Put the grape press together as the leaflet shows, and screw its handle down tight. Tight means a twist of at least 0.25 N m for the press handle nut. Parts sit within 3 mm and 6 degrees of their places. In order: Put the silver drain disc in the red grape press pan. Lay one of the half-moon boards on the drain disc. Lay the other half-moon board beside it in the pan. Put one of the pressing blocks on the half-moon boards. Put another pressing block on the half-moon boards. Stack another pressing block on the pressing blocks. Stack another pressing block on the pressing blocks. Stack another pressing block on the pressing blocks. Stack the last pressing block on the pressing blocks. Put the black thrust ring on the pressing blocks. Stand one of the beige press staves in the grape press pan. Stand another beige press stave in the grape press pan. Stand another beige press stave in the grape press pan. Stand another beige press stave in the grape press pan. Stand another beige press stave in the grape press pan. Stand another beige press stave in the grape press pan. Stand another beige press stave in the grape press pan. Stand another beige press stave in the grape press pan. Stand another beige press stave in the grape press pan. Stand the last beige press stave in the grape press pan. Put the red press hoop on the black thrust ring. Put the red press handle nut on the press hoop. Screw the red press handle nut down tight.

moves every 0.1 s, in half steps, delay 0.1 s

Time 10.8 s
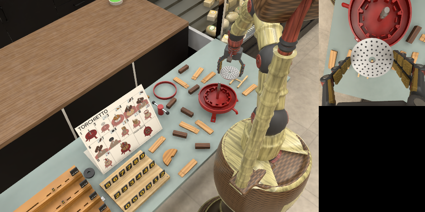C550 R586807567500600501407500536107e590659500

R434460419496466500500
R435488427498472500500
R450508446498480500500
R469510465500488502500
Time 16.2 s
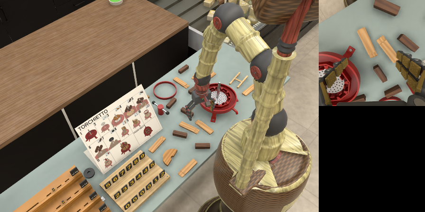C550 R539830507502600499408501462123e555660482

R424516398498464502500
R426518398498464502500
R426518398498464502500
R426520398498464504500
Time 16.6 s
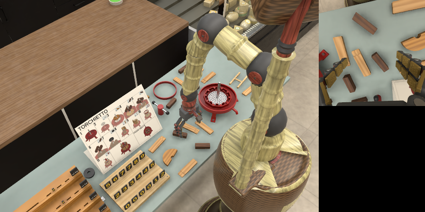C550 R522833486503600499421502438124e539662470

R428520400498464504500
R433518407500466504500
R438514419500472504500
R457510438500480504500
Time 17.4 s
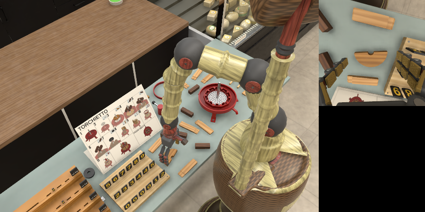C550 R499840455501600500450501414124e521668448

hold
hold
hold
Re489500507
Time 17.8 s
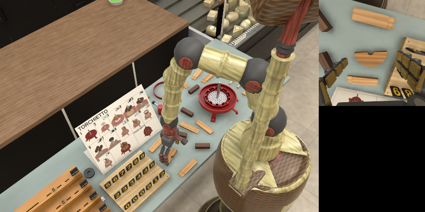C550 R499840455501600500450500414124e521668448

R504498502
hold
hold
hold
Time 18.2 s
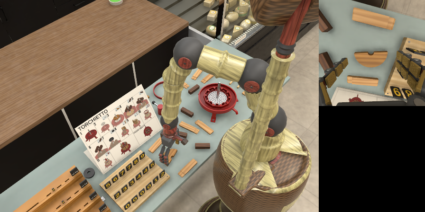C550 R499840456501600500450500414124e520668448

hold
R504514502500500502500
R504532504
R506538504
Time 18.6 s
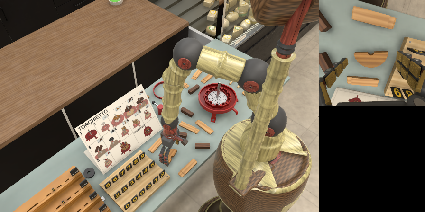C550 R500844456500600500450500414123e518672449

R504534502500500500474
R502528500
R504522500
R504510500
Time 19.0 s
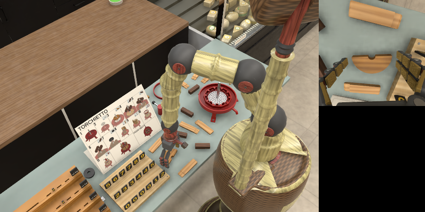C550 R500850457500600500450500414123e515677451

hold
hold
hold
hold
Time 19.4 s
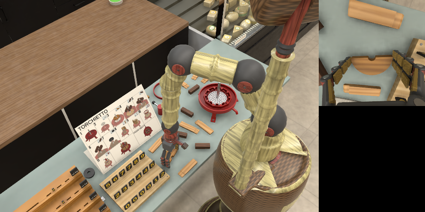C550 R500851457500600500450500414107e515678451

R504476504500502502500
R509454517500502500500
R524448552498506498500
R544458586498510496500
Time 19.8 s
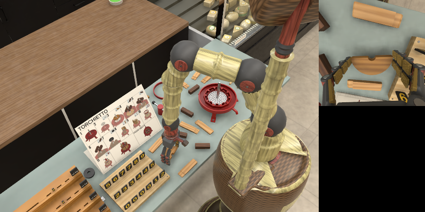C550 R502844461501600500448500415106e520672454

R554464604498510498500
R560464605500508498500
R562462601500508498500
R562460601502508498500
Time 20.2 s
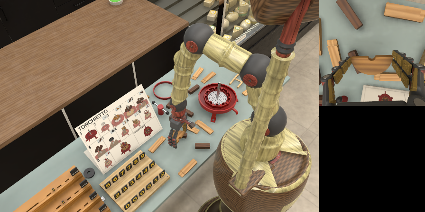C550 R514837483501600498442499418106e533666469

R562460601502508496500
R562462603502506496500
R560464607502506498500
R560468609500506498500
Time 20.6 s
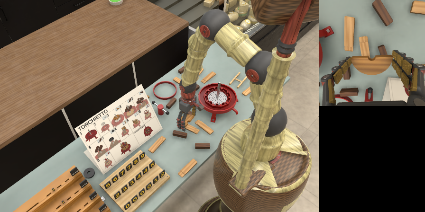C550 R525830502502600498439499421106e544662477

R560472611500506498500
R560478609502506498500
R564482607502508498500
R570488604502508498500
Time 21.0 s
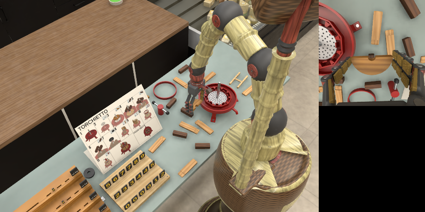C550 R537825525501600497435499424106e556660487

R581494595502508498500
R590498583504510500500
R591502563504510500500
R587502545506506500500
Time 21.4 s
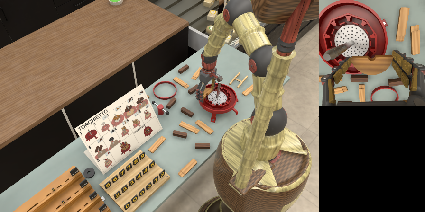C550 R557825546500600498430498429106e571663498

R568502527504504500500
R545500514504504500500
R520500506
hold
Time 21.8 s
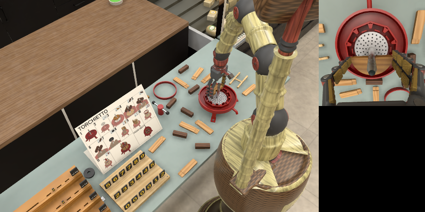C550 R568825550499600500428499431106e578664500

hold
hold
R502496496
R502496496
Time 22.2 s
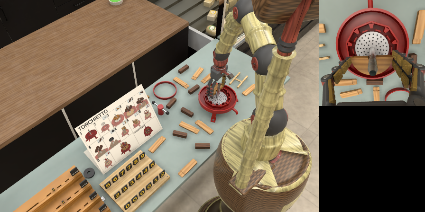C550 R567826550500600500428500430106e578664500

R500496496
R498496494
hold
hold
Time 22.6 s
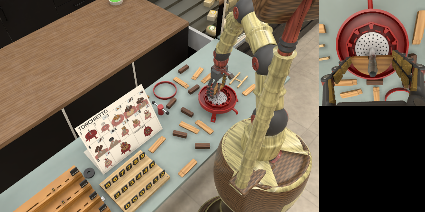C550 R568826550500600500428500431106e578664500

R500496498
hold
R502504496
R503516492
R503524490498498498500
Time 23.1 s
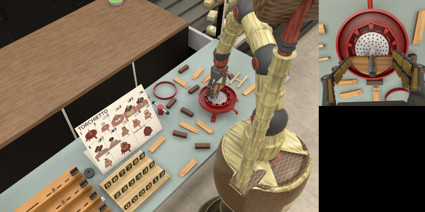C550 R568826550500600500428500431106e578664500

R503522492
R500518494500500500500
R500516496
R500510496502500500510
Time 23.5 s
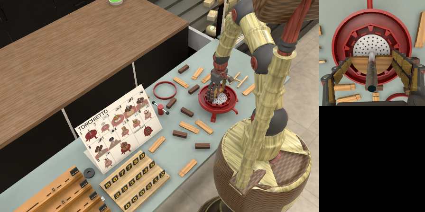C550 R568832548501600499429500430106e577668503

hold
R500498498500500500500
hold
hold
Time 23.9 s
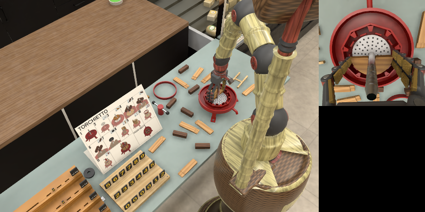C550 R568833548500600499428500430109e577670503

hold
hold
hold
hold
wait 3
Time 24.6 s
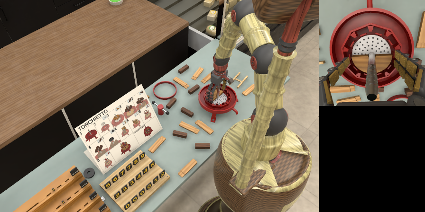C550 R568833548500600499428500430117e577670503

R498496498
hold
R498496498
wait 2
R500472498
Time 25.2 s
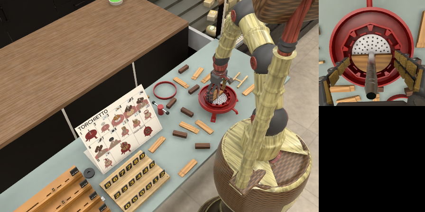C550 R568833549500600499428500430117e577670503

R496448498500500500507
R478444498
R456460497
R420484502
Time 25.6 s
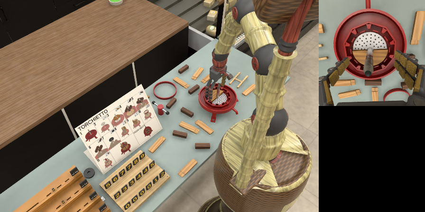C550 R565825549500600499428500430117e577664499

R389504505500498500500
R375516506
R375516508
R377514507
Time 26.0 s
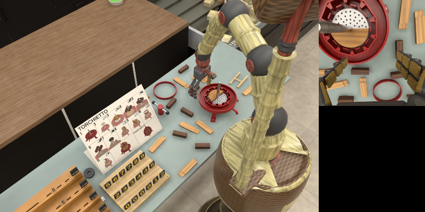C550 R542826551501600499429500430124e564667499

R379512505
R377512507
R377514507
R375516506
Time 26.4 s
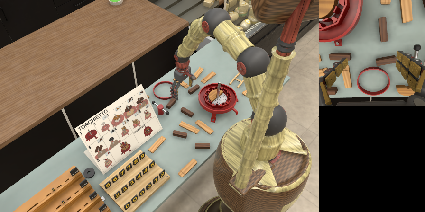C550 R512830553501600499429500430124e545677499

R377518507
R377516507
R379516507
R379518507
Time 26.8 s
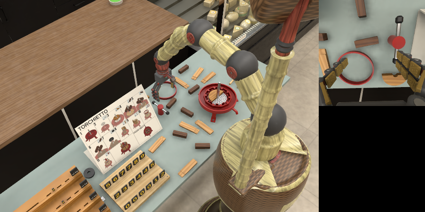C550 R489834555502600499429500430124e534686499

R381518507
R391518508
R405514507502500504500
R431510505
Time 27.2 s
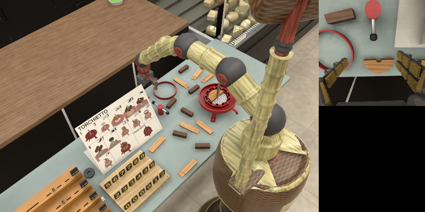C550 R464839557502600499429501430124e521701498

R458504503
R484500503
R496496502
hold
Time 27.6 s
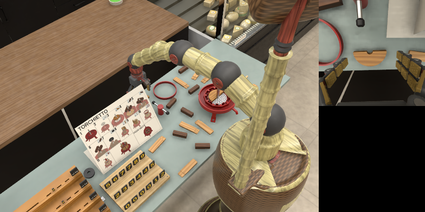C550 R455840557501600500429500430124e517709497

hold
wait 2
R506496500
R508496501
R506496500
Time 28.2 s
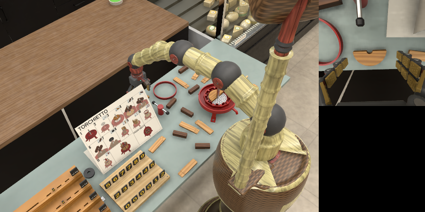C550 R455840558500600500429500430124e517709497

hold
hold
R508514501
R512530501
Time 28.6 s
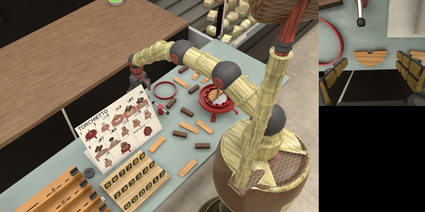C550 R455840558500600500429500430124e517709497

R512540501
R508534503502500500474
R506528500
R504520498
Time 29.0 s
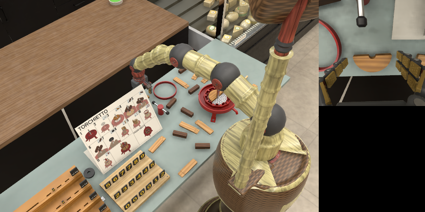C550 R457849558500600500429500430124e517715498

R502510498
R502500498
hold
hold
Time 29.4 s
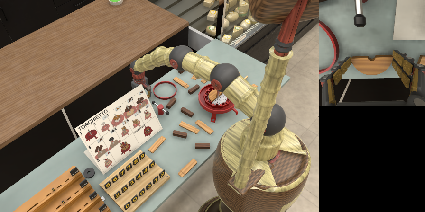C550 R457851558500600500429501430107e516717498

hold
R506470498
R512444495500506502500
R531416484502522504500
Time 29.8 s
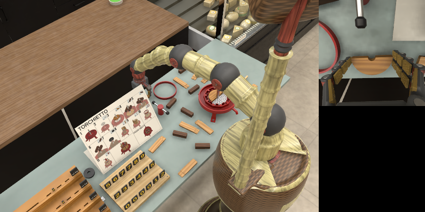C550 R457848558500600501429500430106e517716498

R556410470504540504500
R575406466506556502500
R587414465506566502500
R597428465506574502500
